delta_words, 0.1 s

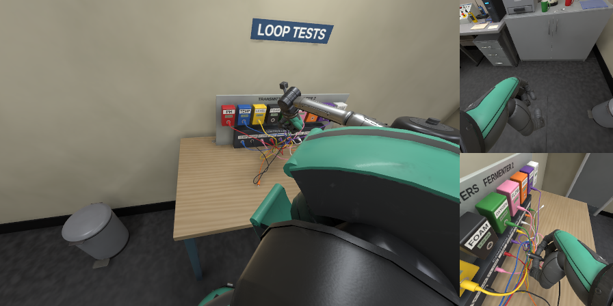R 283 367 643, -19 90 39, 98 14 15, 0, tips 18 35 106, 19 56 108, 7 45 62, -10 43 55, -22 42 51. L -564 384 -170, -13 89 43, 79 -17 59, 10, tips 18 -29 106, 18 -65 108, 6 -44 74, -10 -41 66, -22 -39 60. Base. Head -52 37. Camera 560, 4 64 77, 100 -6 0

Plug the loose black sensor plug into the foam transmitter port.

R left 2 down 11 away 32 tipaway 0 close 1t503516491i503485490m500500500r500500500l500500500 L right 0 open 1t500500501i500500500m500501500r500500499l500500500 B500500500 E501500
